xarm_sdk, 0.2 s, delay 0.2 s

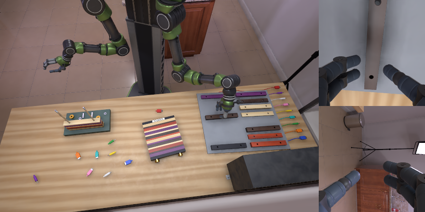R 359 -551 968, 62 -74 -26, 17 -20 97, 34, tips 0 -26 146, 12 25 146, -12 25 146. L 301 634 934, 2 -2 -100, 92 38 1, 33, tips 0 26 145, 12 -25 146, -12 -25 146. Base. Camera 878 432 1923, -45 -15 -88, -32 95 0
right.set_servo_cartesian([358.8, -550.8, 968.3, 105.0, 0.2, 40.2])
right.set_gripper_position(231)
right.move_thumb(0.0, -26.5, 145.8)
right.move_index(11.5, 24.9, 146.5)
right.move_middle(-11.5, 24.9, 146.5)
left.set_servo_cartesian([301.4, 634.0, 933.6, 179.5, 1.3, 112.4])
left.set_gripper_position(224)
left.move_thumb(0.0, 25.6, 145.4)
left.move_index(11.5, -24.9, 146.3)
left.move_middle(-11.5, -24.6, 146.3)
base.move(0.0, 0.0, 0.0)

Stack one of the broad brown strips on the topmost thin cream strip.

right.set_servo_cartesian([359.0, -550.7, 968.3, 105.0, 0.2, 40.2])
right.set_gripper_position(229)
right.move_thumb(0.0, -26.1, 144.9)
right.move_index(11.5, 24.3, 146.4)
right.move_middle(-11.5, 24.3, 146.4)
left.set_servo_cartesian([298.5, 634.7, 929.8, 180.4, 0.2, 112.5])
left.set_gripper_position(223)
left.move_thumb(0.0, 24.9, 144.9)
left.move_index(11.5, -24.7, 146.3)
left.move_middle(-11.5, -24.5, 146.3)
